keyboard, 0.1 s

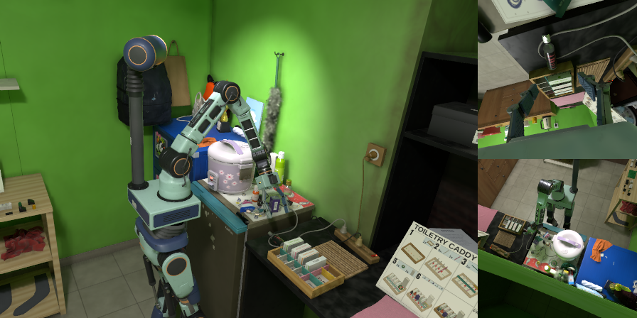R 245 829 1418, 35 79 -50, 82 -1 57, 96. Base. Camera 920, 3 38 93, 100 -8 0

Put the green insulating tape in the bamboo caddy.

> a1 r14 w14 i2 e1 x11
